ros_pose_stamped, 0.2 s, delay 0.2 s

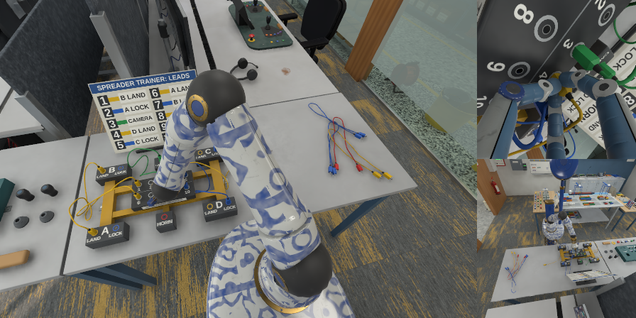R 477 280 868, 62 8 -78, 77 13 62, 2, tips 0 -2 142, 11 5 146, -12 4 146. Base. Camera 9 134 1583, 57 -13 -81, -23 -97 0
pose: {position: {x: 0.4774, y: 0.2800, z: 0.8683}, orientation: {x: 0.611, y: 0.720, z: 0.243, w: 0.222}}
gripper: {position: 0.0018}
thumb: {thumb_x: 0.0000, thumb_y: -0.0020, thumb_z: 0.1416}
index: {index_x: 0.0112, index_y: 0.0052, index_z: 0.1456}
middle: {middle_x: -0.0116, middle_y: 0.0044, middle_z: 0.1456}
base: {forward: 0.0000, left: 0.0000, turn_left: 0.000}

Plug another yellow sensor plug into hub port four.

pose: {position: {x: 0.4785, y: 0.2798, z: 0.8701}, orientation: {x: 0.612, y: 0.720, z: 0.241, w: 0.220}}
gripper: {position: 0.0077}
thumb: {thumb_x: 0.0000, thumb_y: 0.0070, thumb_z: 0.1357}
index: {index_x: -0.0124, index_y: -0.0069, index_z: 0.1299}
middle: {middle_x: 0.0123, middle_y: -0.0074, middle_z: 0.1299}
base: {forward: -0.0001, left: 0.0002, turn_left: 0.000}
